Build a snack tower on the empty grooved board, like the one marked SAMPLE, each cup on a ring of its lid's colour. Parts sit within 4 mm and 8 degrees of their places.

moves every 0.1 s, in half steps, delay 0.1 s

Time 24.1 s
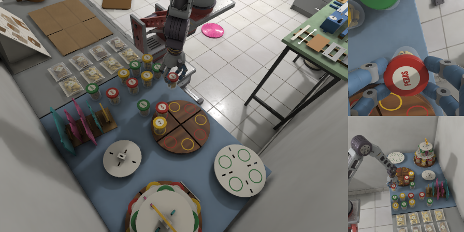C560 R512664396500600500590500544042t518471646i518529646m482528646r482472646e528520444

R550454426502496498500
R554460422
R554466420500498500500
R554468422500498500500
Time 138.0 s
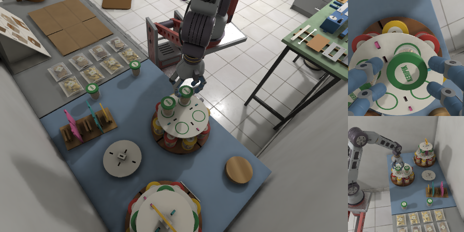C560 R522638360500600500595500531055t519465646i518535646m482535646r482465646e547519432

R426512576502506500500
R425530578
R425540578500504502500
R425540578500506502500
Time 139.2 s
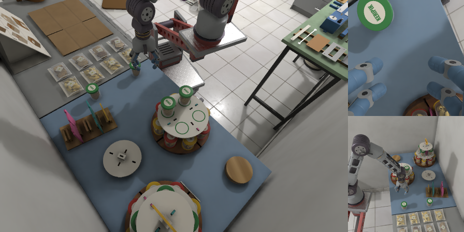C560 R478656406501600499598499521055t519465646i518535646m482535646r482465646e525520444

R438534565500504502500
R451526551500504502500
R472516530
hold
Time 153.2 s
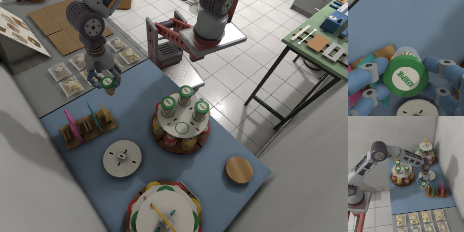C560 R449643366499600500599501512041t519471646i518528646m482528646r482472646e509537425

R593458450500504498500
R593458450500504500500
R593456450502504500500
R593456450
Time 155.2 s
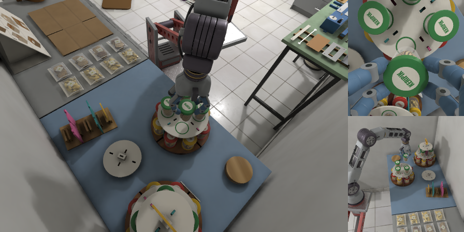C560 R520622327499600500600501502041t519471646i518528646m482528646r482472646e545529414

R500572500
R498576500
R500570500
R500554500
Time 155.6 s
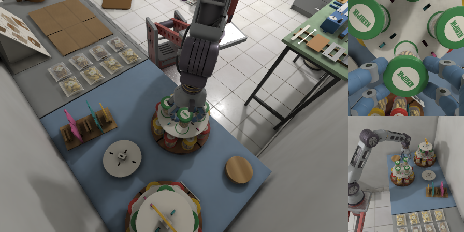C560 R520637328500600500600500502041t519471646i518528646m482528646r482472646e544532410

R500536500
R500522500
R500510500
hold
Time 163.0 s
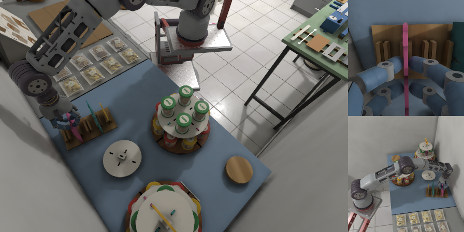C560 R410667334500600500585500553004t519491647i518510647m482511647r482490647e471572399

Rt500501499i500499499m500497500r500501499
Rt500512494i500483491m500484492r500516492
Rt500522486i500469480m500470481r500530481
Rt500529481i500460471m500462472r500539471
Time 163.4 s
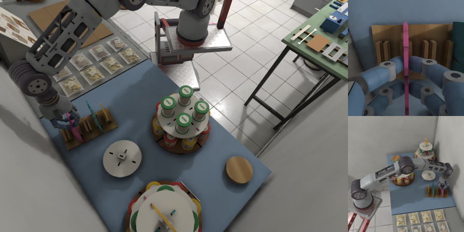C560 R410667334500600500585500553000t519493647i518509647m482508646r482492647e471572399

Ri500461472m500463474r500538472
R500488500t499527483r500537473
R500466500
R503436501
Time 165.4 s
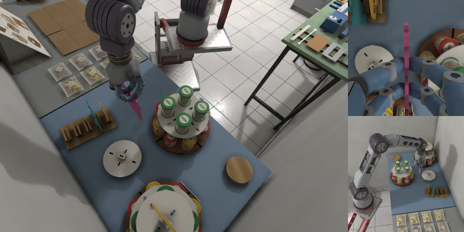C560 R476623340500600500581500559000t518494646i518508646m482508646r482493646e512526419

R607470509500496500500
R607470509502496499500
R607470509501496497500
R607474509501496497500
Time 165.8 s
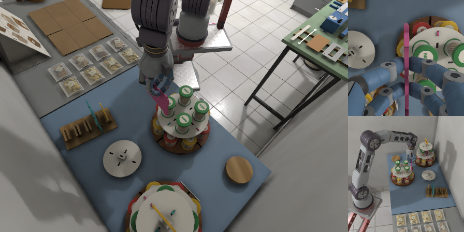C560 R498617341499600500579500561000t518494646i518508646m482508646r482493646e523520425

R607482509500496500500
R591500507500496500500
R567520506
R537526503
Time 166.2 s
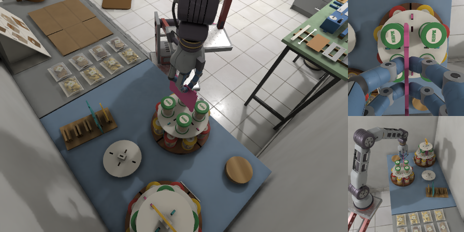C560 R518615343499600500578501563000t518494646i518508646m482508646r482493646e531517431

R517514501
hold
R500500500
hold
R499508498502498499500
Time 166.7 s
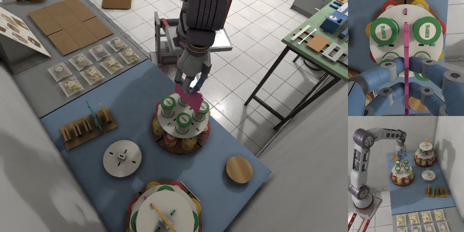C560 R521617343500600500578500563000t518494646i518508646m482508646r482493646e533517430

R498522497
R498540497503498498500
R500550500
R500558500
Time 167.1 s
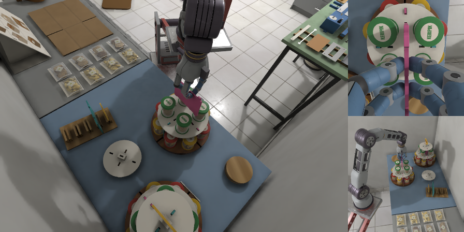C560 R521623343501600502577498564000t518494646i518508646m482508646r482493646e532518427

R500558500
R499556498
R500548500
R500534500
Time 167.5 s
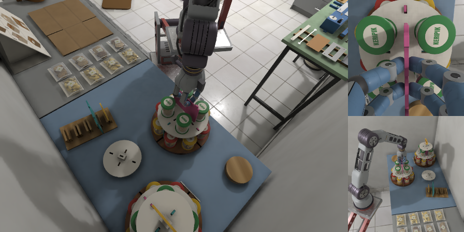C560 R521635343501600502577498564000t518494646i518508646m482508646r482493646e531521422

hold
hold
hold
R500500500
hold
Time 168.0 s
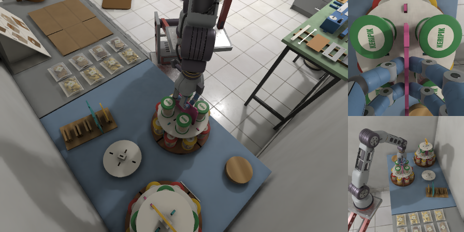C560 R521638343501600502577498564000t518494646i518508646m482508646r482493646e531522420

R500504500
R500506500
R500510500t501526483i499461472m499463473r499537474
R500508500
R500510500
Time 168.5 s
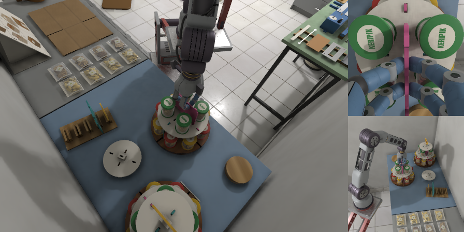C560 R521639343501600502577498564000t519494646i518508646m482507646r482493646e531522420

R500508500
hold
R500500500
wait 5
Rt499524486i499464476m499466477r499534478
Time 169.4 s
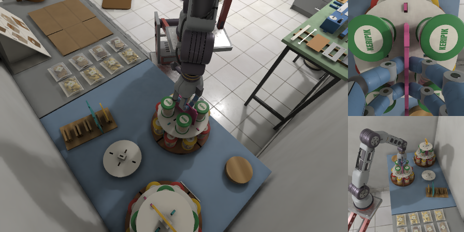C560 R521640343501600502577498564000t519493646i518509646m482508646r482493646e531522419

Rt500511495i500482492m500483492r500517492
Rt501500500i500499500m500499500r500501500
Rt500499500i500501500m500501500r500499500
hold
Rt500500499i500500499m500500499r500500499
Rt500499499i500501499m500501499r500499499
Rt500494500i500505500m500505500r500495500
Rt500493500i500506500m500507500r500494500
Rt499495500i500504500m500505500
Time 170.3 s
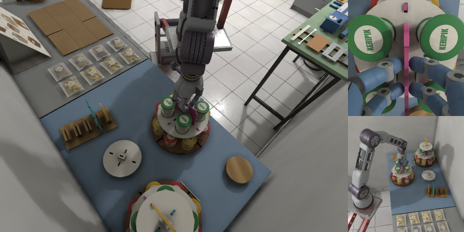C560 R521640343501600502577498564006t519490646i518512646m482511646r482489646e531522419

Ri500501500m500501500r500498500
R500480500
R500454500m500499501
R477444500m500500501
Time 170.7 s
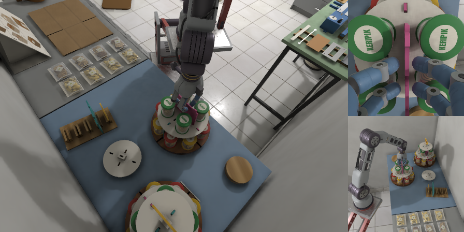C560 R521640343501600502577498564015t518485646i518516646m482515646r482485646e531522419

R442456501500502500500
R412480502500504500500
R399506504500506500500
R393528502500506500500
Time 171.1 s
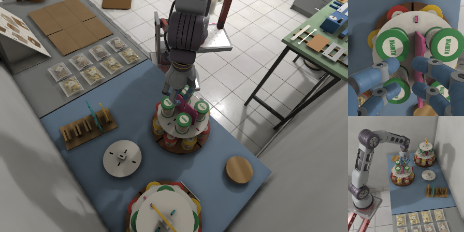C560 R511630343501600501578498563015t518485646i518515646m482515647r482485646e528520423

R392532501498504501500
R392534501499504503500
R393534502499506503500
R393536502
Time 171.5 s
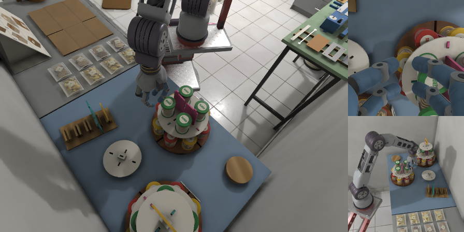C560 R489636344501600501580498560015t518485646i518515646m482515647r482485646e518524419

R393534502498504501500
R393534502498504501500
R393534502499506503500
R393536502499506503500
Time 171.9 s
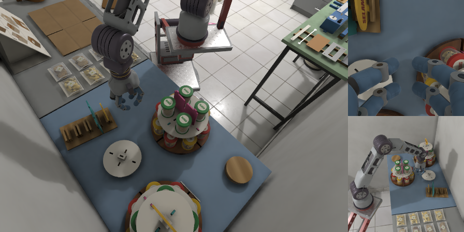C560 R467644344501600500582499558015t518485646i518515646m482515647r482485646e506530414

R393534502
R393534502498504501500
R395534501498506501500
R407530501
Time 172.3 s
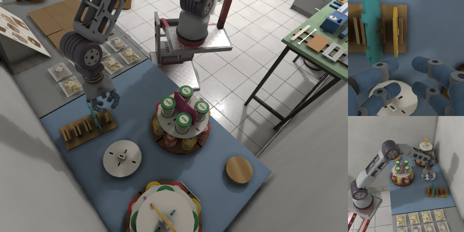C560 R445651345501600500584499555015t518485646i518515646m482515647r482485646e494539410

R424524502501504502500
R453516501
hold
R497500499498500501500
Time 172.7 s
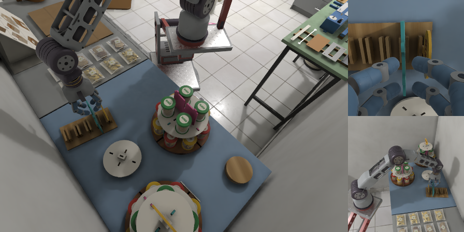C560 R429656345501600500585499552015t518485646i518515646m482515647r482485646e484548408

hold
hold
R502510499
R500522500
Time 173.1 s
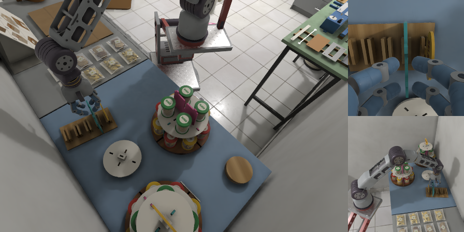C560 R429656345500600500585500552015t518485646i518515646m482515647r482485646e484548408

R500532500
R500534500
R500536500
R500532500
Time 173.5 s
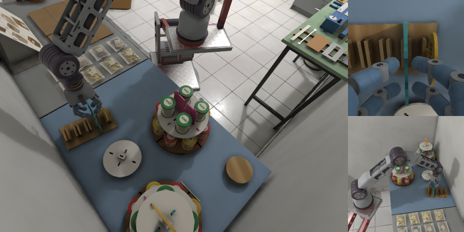C560 R429662345500600500585500552015t518485646i518515646m482515647r482485646e483550407

R500522500
hold
hold
hold
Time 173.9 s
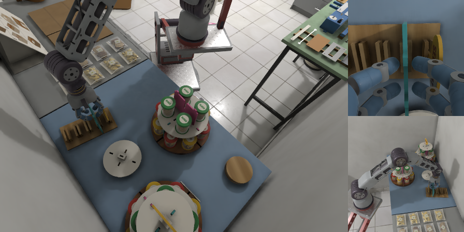C560 R429667345500600500585500552015t518485646i518515646m482515647r482485646e482552405

hold
Rm500499500
Rt500503501i500497501m500495500r500503501
Rt500504501i500496501r500504501
Rt500504500i500495500m500495500r500505500
Rt500506500i500494500m500494500r500506500
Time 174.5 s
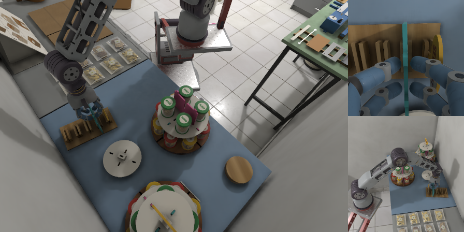C560 R429666345500600500585500552009t518488647i518513647m482511647r482488647e482552405

Rt500506500i500494500m500494500r500506500
Rt500505500i500494500m500499500r500506500
R500484500t500507496i500488494m500488494r500511494
R500462500t500517490i500473484m500473484r500526485
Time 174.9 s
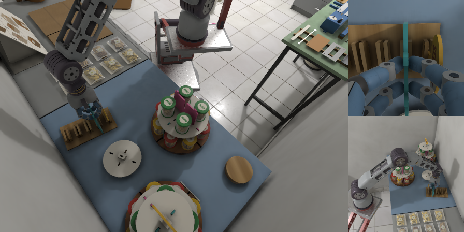C560 R429666345500600500585500552002t518492648i518509648m482509648r482491648e482552405

R506430501500502500500t500526482i500462472m500461472r500536473
R513408502500506500500t500527482i500462472m500461471r500537472
R535404500500514500500t500526483m500461472r500537473
R560414498502526499500
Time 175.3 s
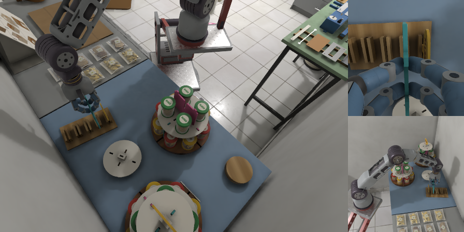C560 R431651345500600499587500550000t518493646i518507646m482507646r482493646e485546409

R579428498502534499500r500536475
R584440500500538500500
R586452499500538500500
R586456499501538497500
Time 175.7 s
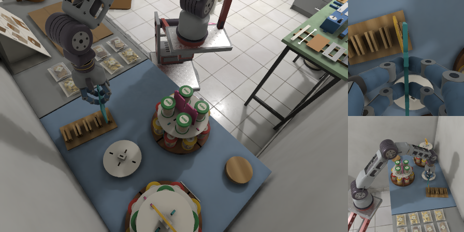C560 R446637345499600500596501527000t518493646i518507646m482507646r482493646e496535414

R586460499501538497500
R586458499500538500500
R588458498500538500500
R588458498501540497500
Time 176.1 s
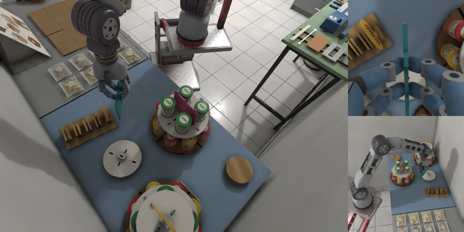C560 R464628344499600500600501500000t518493646i518507646m482507646r482493646e507527419

R586460499501540497500
R586460499502538499500
R586458499500538500500
R586458499500538500500
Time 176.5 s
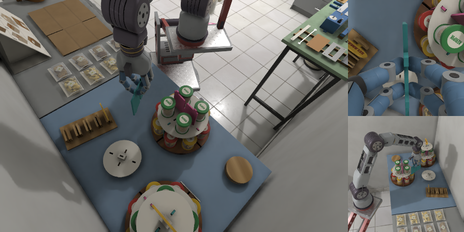C560 R482620344499600500596501473000t518493646i518507646m482507646r482493646e517522424

R586458499499538498500
R588460498501538497500
R586462499501540497500
R586466499500540500500
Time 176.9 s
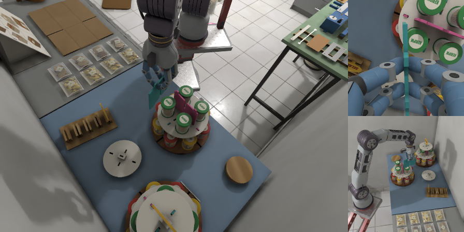C560 R500611344499600500585501447000t518493646i518507646m482507646r482493646e525518429

R586478499500538500500
R586492499500538500500
R567518498501530497500
R542540500501518497500
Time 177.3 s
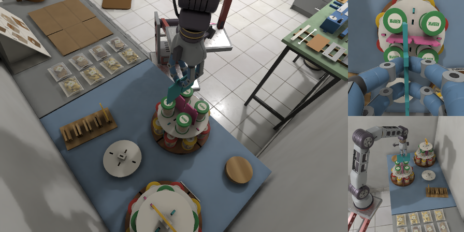C560 R518608343498600500567502426000t518493646i518507646m482507646r482493646e532516433

R518538498500508500500
R507518500500504500500
hold
hold
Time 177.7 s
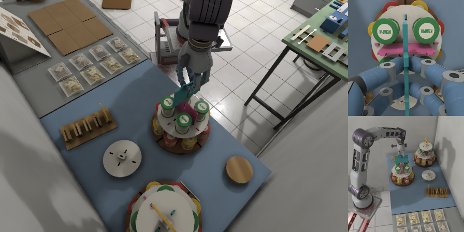C560 R522614343498600501563502422000t518493646i518507646m482507646r482493646e533517431

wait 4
R499500498
hold
hold
hold
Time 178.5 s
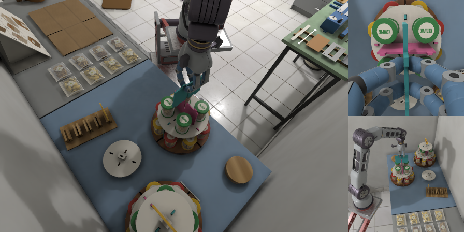C560 R521614343499600501563502422000t518493646i518507646m482507646r482493646e533517431

R498512501496500498500
R497526502494500494500
R497542502
R500550500
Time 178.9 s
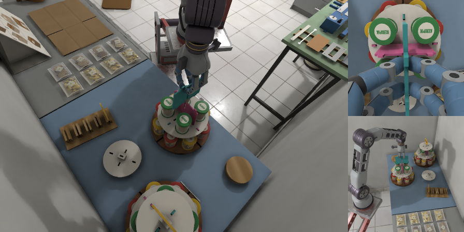C560 R521617343501600498563498422000t518493646i518507646m482507646r482493646e533517431

R500554500
R500554500
R500554500
R500552500
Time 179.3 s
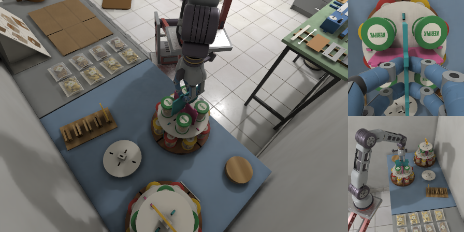C560 R521627343501600498563498422000t518493646i518507646m482507646r482493646e532518427

R500546500t500525484i500462471
R499536498
R500522500
hold
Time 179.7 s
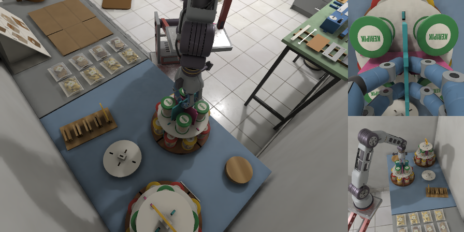C560 R521637343501600498563498422000t518493646i518507646m482507646r482493646e531520422

hold
hold
R500500500
R500504500
R500508500
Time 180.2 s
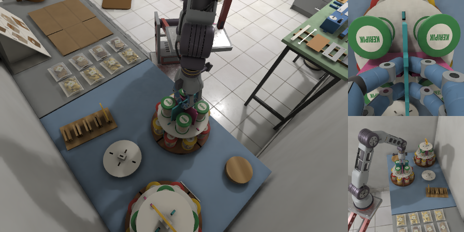C560 R521638343501600498563498422000t518493646i518507646m482507646r482493646e531521422

R500508500
R500508500
R500510500
R500510500
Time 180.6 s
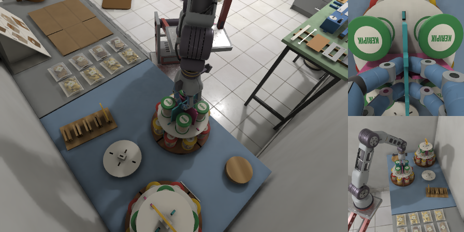C560 R521639343501600498563498422000t518493646i518507646m482507646r482493646e531521421

hold
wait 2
Rt500513493i500478488m500478489r500520490
Rt500501500i500499500m500499500r500501500
Rt500499500i500501500m500501500r500499500
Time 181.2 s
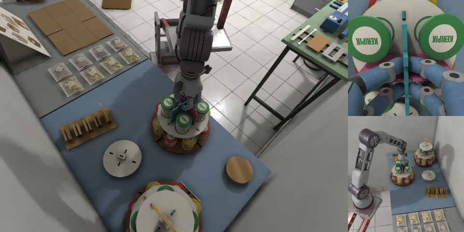C560 R521640343501600498563498422000t518492646i518508647m482508647r482492646e531521421

hold
Rt500500499i500500499m500500499r500500499
Rt500500499i500500499r500500499
Rt500496500i500504500m500504500r500496500
Rt500494500i500506500m500506500r500494500
Rt500494501
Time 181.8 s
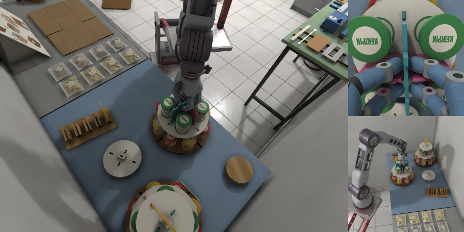C560 R521640343501600498563498422007t518488646i518511646m482512646r482489646e531521421

Rt500498500i500503500m500503500
hold
Rt500501500
Rm500499500
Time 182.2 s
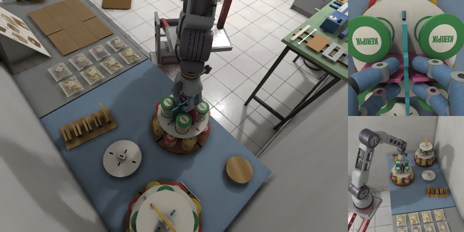C560 R521640343501600498563498422014t518485646i518515647m482515646r482485646e531521421

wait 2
R500476500t500495500i500504500m500504500r500496500
R496450498500502500500t500492500i500507500m500507500r500493500
R481436488500508500500i500506500
R461444475500518500500t500497500
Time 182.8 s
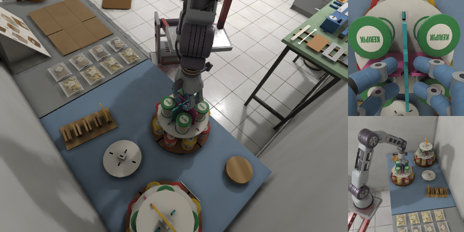C560 R521635343501600498562498422021t518481646i518518647m482518646r482482646e531520423

R440476464502528499500
R426510456502534499500
R421538452503536501500
R421544452501536502500
